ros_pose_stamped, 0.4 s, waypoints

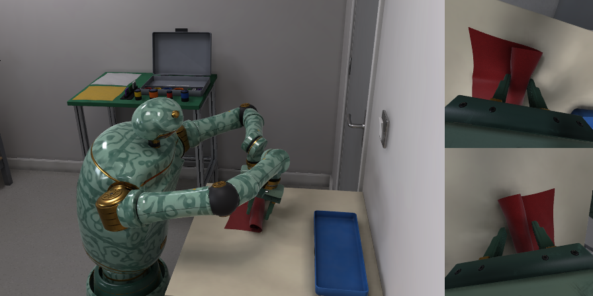R 498 51 36, -26 -2 -97, -96 -8 26, 54. L 481 170 26, 9 1 -100, 99 8 9, 35. Base. Camera 742 -1263 933, -24 87 -44, 97 25 -3
right_pose: {position: {x: 0.4981, y: 0.0510, z: 0.0357}, orientation: {x: 0.730, y: -0.671, z: -0.087, w: 0.096}}
right_gripper: {position: 0.0535}
left_pose: {position: {x: 0.4813, y: 0.1704, z: 0.0262}, orientation: {x: 0.676, y: 0.736, z: 0.036, w: 0.031}}
left_gripper: {position: 0.0347}
base: {forward: 0.0000, left: 0.0000, turn_left: 0.000}

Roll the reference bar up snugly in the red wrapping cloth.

right_pose: {position: {x: 0.4968, y: 0.0512, z: 0.0242}, orientation: {x: 0.718, y: -0.659, z: -0.150, w: 0.163}}
left_pose: {position: {x: 0.4803, y: 0.1704, z: 0.0257}, orientation: {x: 0.667, y: 0.731, z: 0.105, w: 0.098}}
left_gripper: {position: 0.0291}
base: {forward: 0.0002, left: -0.0001, turn_left: 0.000}
